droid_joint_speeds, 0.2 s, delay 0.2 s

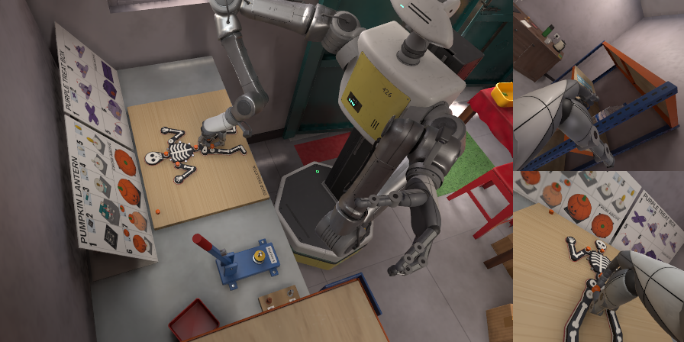R joints 86 62 -119 133 29 -78 136, 556 -238 52, 4 -2 -100, 90 -44 4, 1, tips 18 39 122, 18 65 124, 7 48 72, -11 45 64. L joints 64 18 12 136 -25 -115 91, 555 378 575, 99 -14 -3, -14 -99 8, 104, tips 9 10 133, 25 -112 135, 7 -113 135, -11 -113 131. Torso joints 690. Base. Camera 899 434 1108, -34 -40 -85, -85 51 11

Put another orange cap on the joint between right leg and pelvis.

[-0.06, -0.03, 0.00, -0.04, -0.05, 0.00, 0.02, 1.00, 0.000, 0.000, 0.000, 0.000, 0.000, 0.000, 0.000, 0.000, 0.000, 0.000, 0.000, 0.000, 0.00, 0.00, 0.00, 0.00, 0.00, 0.00, 0.00, 0.00, 0.000, 0.000, 0.000, 0.000, 0.000, 0.000, 0.000, 0.000, 0.000, 0.000, 0.000, 0.000, 0.000, 0.000, 0.000, 0.00]
